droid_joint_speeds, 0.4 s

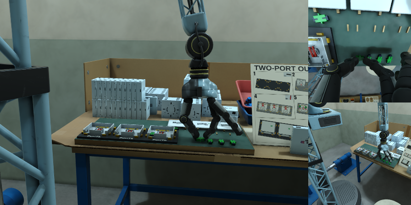R joints -1 75 -14 104 60 10 7, 579 -145 54, -7 -9 -99, 34 -94 6, 11, tips 0 -15 176, 30 117 163, 0 19 179, -30 119 162. Torso joints 798. Base. Camera -257 -421 339, 86 46 -21, 47 -88 1

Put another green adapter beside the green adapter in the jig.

[0.08, -0.16, 0.10, 0.14, -0.10, -0.11, -0.19, 1.00, 0.000, 0.000, 0.000, 0.000, -0.004, 0.000, 0.000, 0.000, 0.000, 0.000, 0.000, 0.000, 0.000, 0.000, 0.000, 0.000]
